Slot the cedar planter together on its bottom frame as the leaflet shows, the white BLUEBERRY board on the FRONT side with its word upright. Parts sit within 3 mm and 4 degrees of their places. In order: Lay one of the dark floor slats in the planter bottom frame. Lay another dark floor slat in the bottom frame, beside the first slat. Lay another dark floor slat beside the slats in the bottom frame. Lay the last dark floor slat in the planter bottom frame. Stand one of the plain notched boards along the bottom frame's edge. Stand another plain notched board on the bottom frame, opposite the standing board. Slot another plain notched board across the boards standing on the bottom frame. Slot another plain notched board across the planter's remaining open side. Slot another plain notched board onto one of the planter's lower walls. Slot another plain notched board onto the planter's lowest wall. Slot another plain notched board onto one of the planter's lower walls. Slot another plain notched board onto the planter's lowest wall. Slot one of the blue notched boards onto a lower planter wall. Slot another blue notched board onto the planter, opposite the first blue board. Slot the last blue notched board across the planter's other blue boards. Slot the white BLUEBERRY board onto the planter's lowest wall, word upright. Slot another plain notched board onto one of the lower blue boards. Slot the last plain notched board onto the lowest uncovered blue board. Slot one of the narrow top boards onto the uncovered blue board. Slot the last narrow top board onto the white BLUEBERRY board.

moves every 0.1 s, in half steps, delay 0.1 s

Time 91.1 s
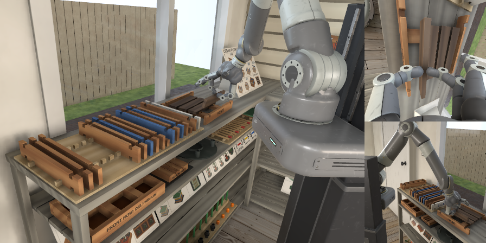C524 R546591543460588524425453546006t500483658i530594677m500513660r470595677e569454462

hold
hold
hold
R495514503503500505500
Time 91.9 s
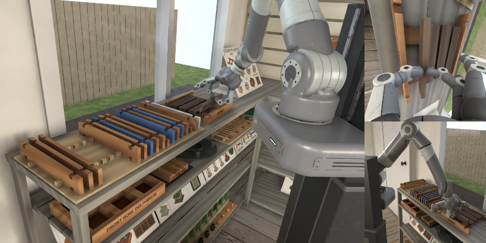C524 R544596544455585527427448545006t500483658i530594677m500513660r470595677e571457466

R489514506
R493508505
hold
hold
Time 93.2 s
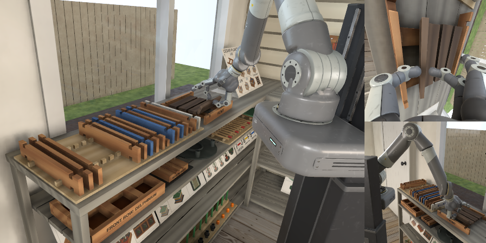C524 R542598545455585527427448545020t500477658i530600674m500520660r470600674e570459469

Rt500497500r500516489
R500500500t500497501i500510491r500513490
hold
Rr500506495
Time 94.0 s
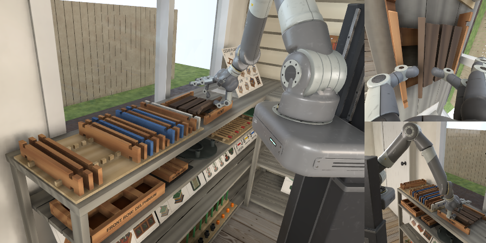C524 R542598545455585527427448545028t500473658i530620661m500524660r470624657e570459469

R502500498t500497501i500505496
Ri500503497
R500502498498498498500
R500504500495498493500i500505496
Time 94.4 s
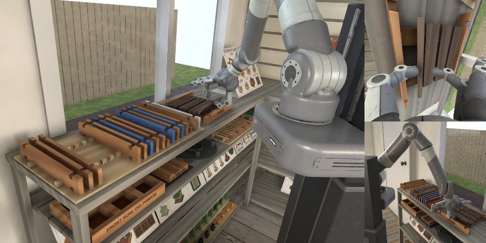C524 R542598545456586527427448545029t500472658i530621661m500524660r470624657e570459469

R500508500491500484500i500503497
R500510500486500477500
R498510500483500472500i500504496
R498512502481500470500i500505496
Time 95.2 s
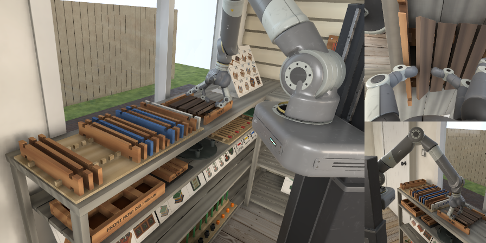C524 R543602544489599506415487551030t500471659i530625657m500524660r470624657e546467467

R500506500491500484500t500502499
R502504498494500491500t500502499i500502498
R505498497497500495500t500503499
R505490495
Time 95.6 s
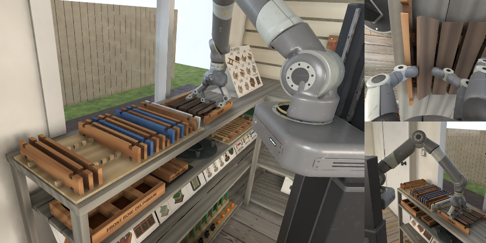C524 R544604544499600500415499552029t500472658i530623659m500524660r470624657e539472467

R505472497t500501500
R504450499
R502438498
R500434498
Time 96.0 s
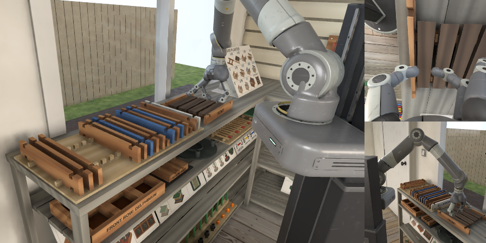C524 R545595544499600500414499552027t500473658i530623659m500524660r470624657e540469464

R498444500
R500460500
R502478500
R500490502
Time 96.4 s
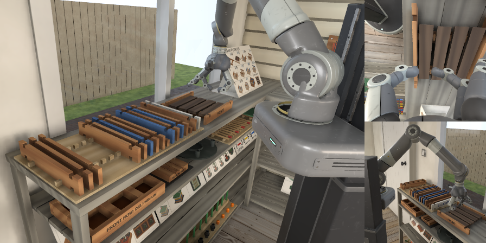C524 R545585543499600500414499552027t500473658i530623659m500524660r470624657e542463460

hold
hold
hold
hold
R480500490500506500500t500505500i500502498m500495500
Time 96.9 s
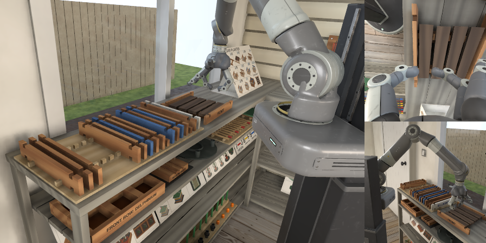C524 R545584543499600500414500552027t500473658i530623659m500524660r470624657e542463459

R457498480500512500500
R446496473500526500500m500495500e466500467
R444496471502540500500t500503500m500495500
R441496470502548500500t500503500
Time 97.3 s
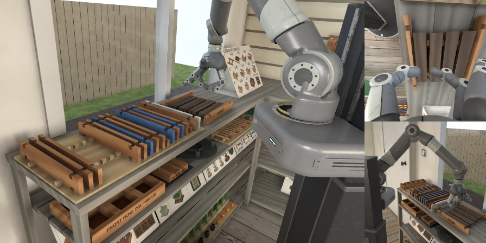C524 R537584540499600500421499561019t500477658i530622659m500520660r470624657e538463455

R439496470500554500500t500503500
R437496467500556502500t500501499i500502498m500497499r500499501
R437498469502556502500t500502500i500503497m500500499r500501500
R437498469502556500500i500504496
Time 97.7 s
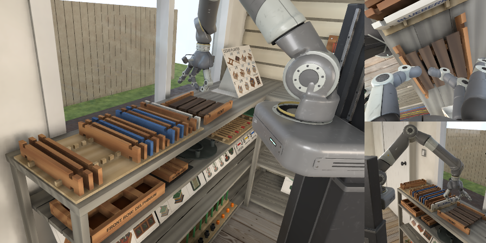C524 R523583533499600501452498588013t500480658i530622660m500516660r470624657e529464447

R437498467502556500500t500501500m500501500
R435498467502558500500e452526452
R437498469502558500500
R435500469500556500500
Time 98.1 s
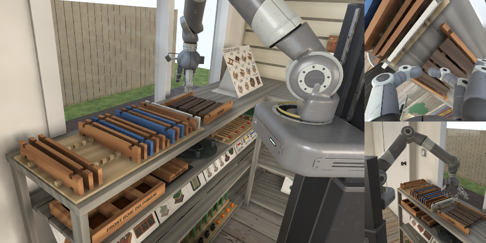C524 R509582526499600503495497600012t500481658i530622660m500516660r470624658e519468436

R437500469500554500500
R443502471502552500500
R444502473502546500500
R446506473500538500500
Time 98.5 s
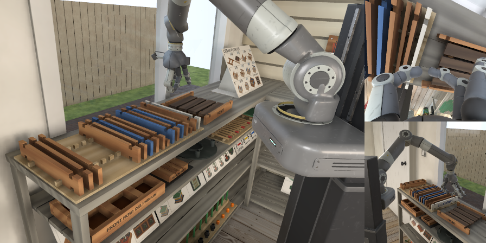C524 R495582519501600504537496593012t500481658i530622660m500516660r470624658e510475426

R446510475500528500500
R453514479500516500500
R463518481e483524484
R481524490500500500500
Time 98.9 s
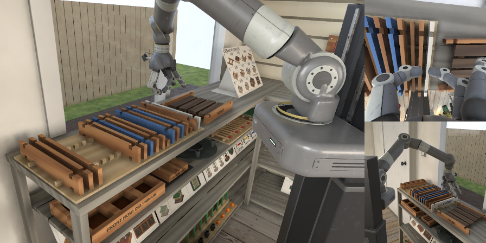C524 R483584514503600504557495582012t500481658i530622660m500516660r470624658e505481421

R493524497
R500514500
hold
hold
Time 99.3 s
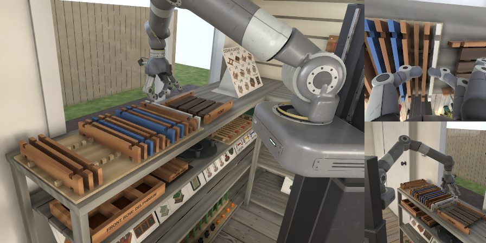C524 R481589513503600504557495582012t500481658i530622660m500516660r470624658e502485420

hold
hold
R514508490
R528518481
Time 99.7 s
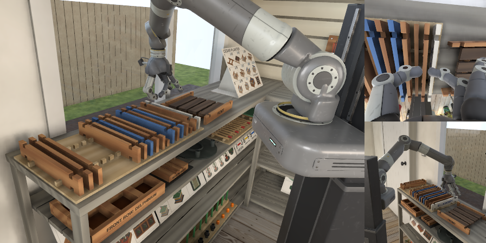C524 R481589512503600504557495582012t500481658i530622660m500516660r470624658e502485420

R537524475
R540528473
R530532479
R519530487
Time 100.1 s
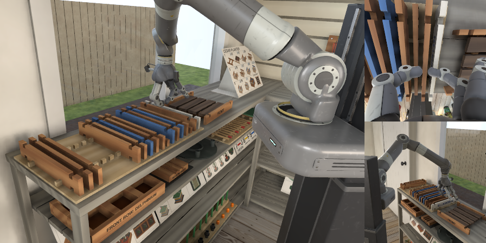C524 R489595507502600504557495582012t500481658i530622660m500516660r470624658e503483417

R511526494
R504520499
R500510500
hold
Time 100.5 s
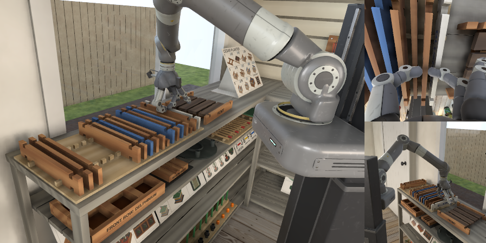C524 R491600506503600504557495582012t500481658i530622660m500516660r470624658e502484417

hold
hold
Rt500505500i500503497m500496501r500501499
hold
Rt500505500m500495500
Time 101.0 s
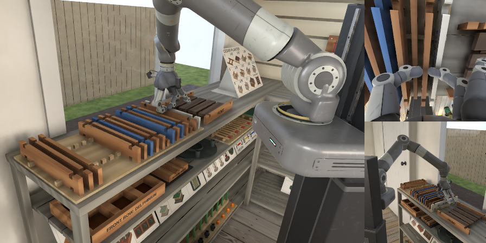C524 R491600506503600504557495582009t500483658i530621660m500515660r470623658e502484417

Rt500504500m500494500
Rt500500499m500497498
Rt500502498i500501499m500493496r500499500
Rt500505496i500497502m500490493r500495504
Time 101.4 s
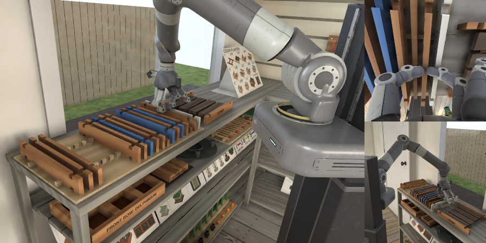C524 R491600506503600504557495582005t500485659i530621661m500513661r470623659e502484417

Ri500493505r500492506
Rt500507496i500493505m500489494r500493505
Ri500496503r500495503
Ri500499500r500499501
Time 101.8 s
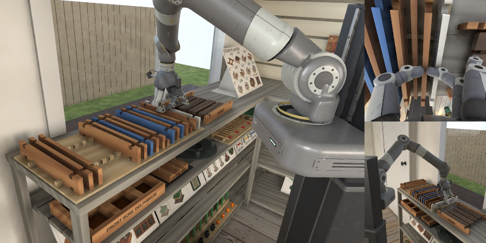C524 R491600506503600504557495582005t500484658i530608670m500513661r470609670e502484417

Ri500501499r500501499
hold
R500488500
R500468500
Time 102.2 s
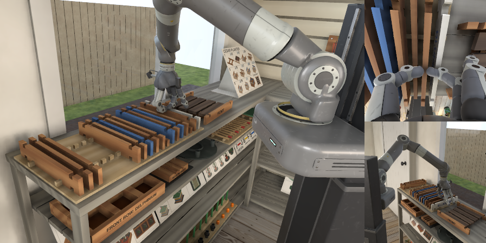C524 R491600506503600504557495582005t500484658i530604673m500513661r470604673e502484417

R502450500
R502438500
R502442502
R501458504
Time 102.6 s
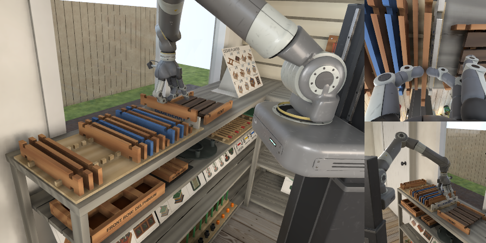C524 R491588506502600504557495582005t500484658i530604673m500513661r470603674e506479415

R513470519
R529476542e505498529
R546482566
R559490587
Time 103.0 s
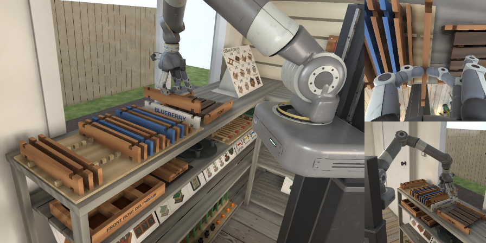C524 R496582512503600504557495582005t500484658i530603673m500513661r470602674e508476417

R567492598498498502500
R570496601498496502500
R570498599498496502500
R569500599
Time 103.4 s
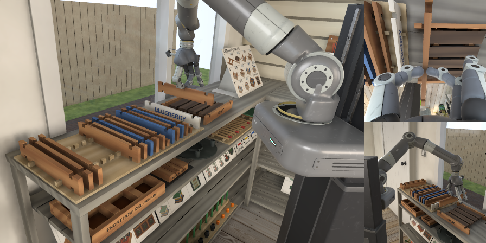C524 R510580534502600502555497583005t500484658i530603673m500513661r470602674e512477437

R570500601500498502500
R570504599499496504500e537532595
R569506599
R567508596500498502500
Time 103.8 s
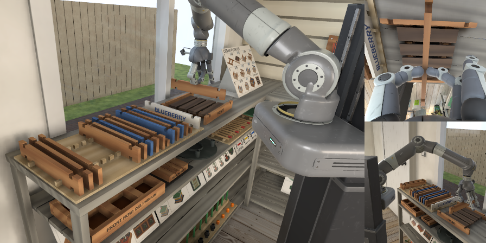C524 R526581556501600500553499585005t500484658i530603673m500513661r470602674e519483458

R560510589500498502500
R554512578
R541516561
R528518544502498500500
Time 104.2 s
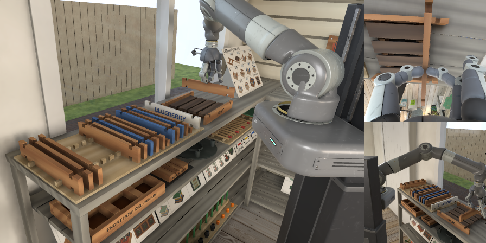C524 R539584575500600499552501585005t500484658i530603673m500513661r470602674e531493477

R515522525
R506524509
R500518502
hold
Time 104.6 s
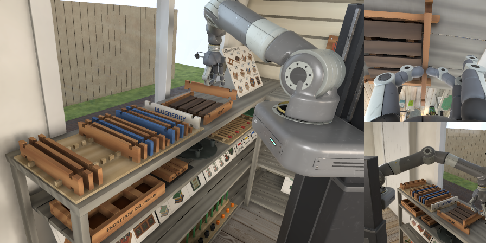C524 R542589580500600499551501586005t500484658i530603673m500513661r470602674e536499484

R500500500
hold
hold
hold
R500502498
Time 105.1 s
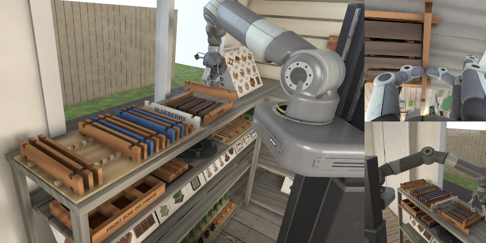C524 R542589580500600500551500586005t500484658i530603673m500513661r470602674e535499484

R502506498500502500500
R502508498
R502508498
R502508498
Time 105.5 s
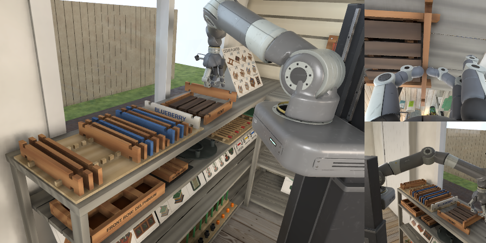C524 R543591580500600500552500585005t500484658i530603673m500513661r470602674e535500484

R500508500
R500508500
R500510500
R500510500
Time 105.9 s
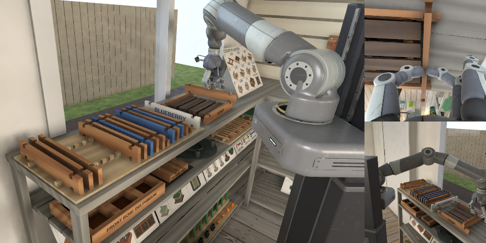C524 R543593580500600500552500585005t500484658i530603673m500513661r470602674e535500484

R500508500
R500508498
R500510498
R500510500
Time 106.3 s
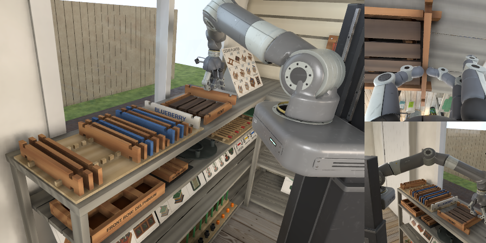C524 R543595580500600500552500585005t500484658i530603673m500513661r470602674e535501484

R500510500
R500508500
R500508500
R500506500
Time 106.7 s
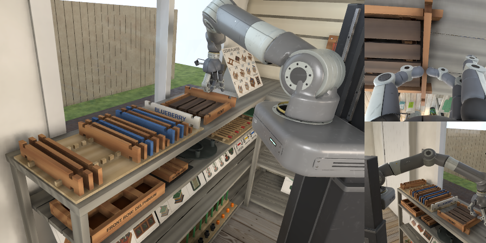C524 R543597580500600500552500585005t500484658i530603673m500513661r470602674e535502485

hold
hold
R500500500t500505497i500504498m500492496r500504497
Rt500502499i500501499m500497499r500502499
Rt500499500i500499500m500501500r500501500
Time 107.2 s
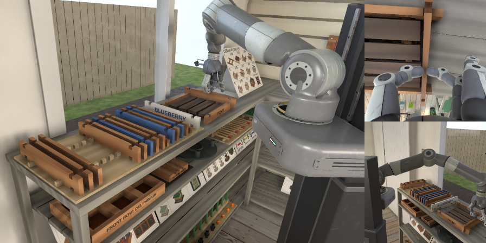C524 R543598580500600500552500585005t500484658i530605672m500513661r470602674e535503485

Rt500498500i500499501m500502500
Rt500496500i500496502m500504500
Ri500497502r500499500
Rt500498500i500510494r500510493
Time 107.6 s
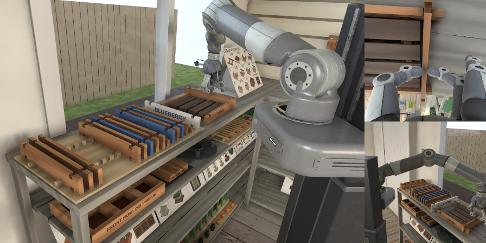C524 R543598580500600500552500585010t500482658i530602674m500515661r470602674e535503485

Ri500516490r500514491
R500496500i500512492m500500499r500515490
R500476498i500512491r500513490
R501452496r500509492
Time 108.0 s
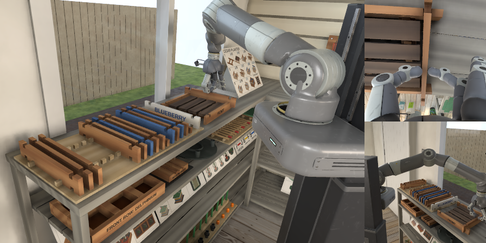C524 R543597580500600500552500585012t500481658i530615665m500516660r470616664e535503485

R498430481498496500500i500506495r500505495e494464478
R494420466498490500500i500505496r500505496
R491430451500478500500i500505496r500503497
R491446441500462500500r500506495
